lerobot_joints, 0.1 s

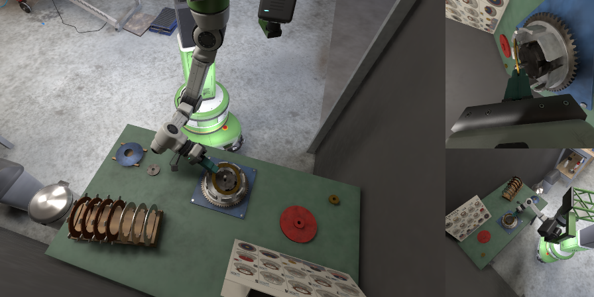R joints 112 14 -78 110 -107 90 26, 729 -83 111, 58 65 -49, -32 -37 -87, 3. Torso joints 455. Base. Camera 1136 -158 970, -49 13 -86, 24 97 1
{"j1.pos": 112.1, "j2.pos": 14.4, "j3.pos": -77.9, "j4.pos": 110.3, "j5.pos": -106.7, "j6.pos": 90.0, "j7.pos": 25.8, "grip.pos": 3, "t1.pos": 454.8, "forward.pos": 0.0, "left.pos": 0.0, "turn_left.pos": 0.0}

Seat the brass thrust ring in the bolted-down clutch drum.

{"j1.pos": 114.5, "j2.pos": 12.9, "j3.pos": -79.5, "j4.pos": 108.9, "j5.pos": -107.9, "j6.pos": 90.6, "j7.pos": 23.4, "grip.pos": 0, "t1.pos": 454.9, "forward.pos": 0.0, "left.pos": -0.1, "turn_left.pos": 0.0}
